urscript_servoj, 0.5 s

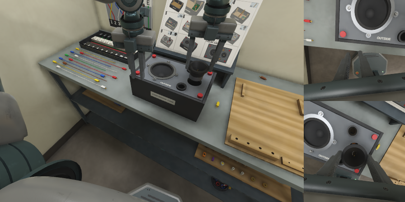R joints 117 11 -107 87 -62 82 62, 605 9 1006, 0 -1 -100, 11 -99 1, 77. L joints 131 42 -124 120 115 -73 71, 503 224 981, 0 -1 -100, 10 -100 1, 25. Torso joints 602. Base. Camera 127 30 1323, 60 22 -77, 34 -94 0
servoj([2.0473, 0.1999, -1.8757, 1.5115, -1.0903, 1.4228, 1.0865]) # right
rq_move(102) # right
servoj([2.2908, 0.7369, -2.1572, 2.0955, 1.9990, -1.2742, 1.2386]) # left
rq_move(206) # left
set_torso([0.602])
set_base([0.000, 0.000, 0.0000])

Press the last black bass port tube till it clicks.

servoj([2.0386, 0.2041, -1.8809, 1.5262, -1.1006, 1.4024, 1.1066]) # right
rq_move(122) # right
servoj([2.2893, 0.7520, -2.1565, 2.0992, 1.9915, -1.2879, 1.2325]) # left
set_base([0.000, 0.000, 0.0003])
